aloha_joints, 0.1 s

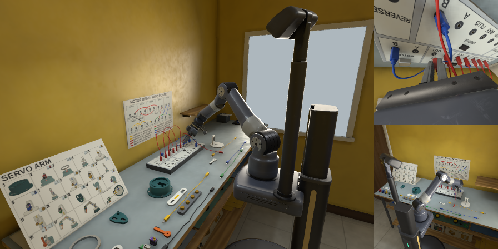R joints 31 57 65 45 54 -97, 642 -202 70, 46 39 -80, -64 76 0, 11. Torso joints 525. Base. Camera -106 1036 606, 49 -83 -27, -87 -50 -3
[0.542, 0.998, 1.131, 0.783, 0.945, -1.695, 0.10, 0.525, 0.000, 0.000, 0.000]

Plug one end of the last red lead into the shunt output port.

[0.539, 1.003, 1.127, 0.784, 0.942, -1.694, 0.00, 0.525, 0.000, 0.000, 0.000]
